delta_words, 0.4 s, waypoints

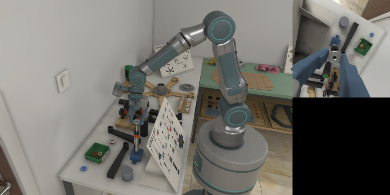R -60 657 869, -12 99 3, -98 -12 16, 36. Base. Camera 908, 1 52 86, 100 -1 0

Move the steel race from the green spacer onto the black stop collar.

R left 1 down 13 near 2 tipaway 0 close 6 B500500500
